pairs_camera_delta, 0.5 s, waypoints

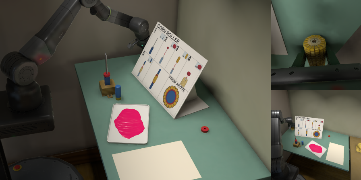R 80 -184 2136, 27 64 72, -62 -46 64, 47. Base. Camera 1125, 0 -81 -59

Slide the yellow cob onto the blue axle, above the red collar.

position x=-103 y=-57 z=-110 rotation rx=-7.4 ry=-6.1 rz=-6.9 grip=-3 | base forward=+0 left=+0 turn_left=+0.0
